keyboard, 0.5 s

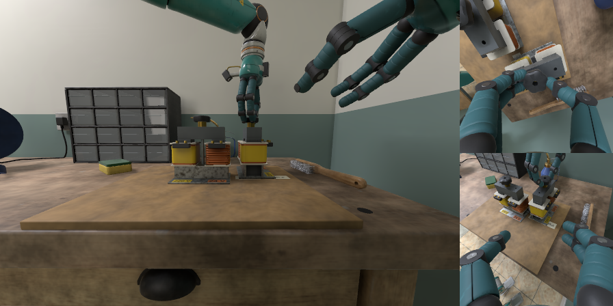R 140 -65 229, -44 56 70, 85 0 53, 85, tips 0 -51 145, 12 50 147, -12 51 147. L 57 -45 425, -1 100 -1, 42 1 91, 29, tips 0 23 145, 12 -23 146, -12 -24 146. Base. Camera 116, 0 12 99, 100 0 0

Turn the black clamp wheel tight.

L> f1 e59 x15
